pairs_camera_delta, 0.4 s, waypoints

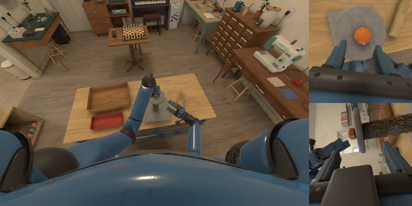R 116 19 810, -77 -55 33, 0 51 86, 94. L 1 -67 779, 14 21 97, 98 9 -16, 58. Base. Camera 962, 0 -51 -86

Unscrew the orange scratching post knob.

R: position x=+0 y=+0 z=+0 | L: position x=+10 y=-9 z=+29 rotation rx=-16.0 ry=-6.2 rz=+3.3
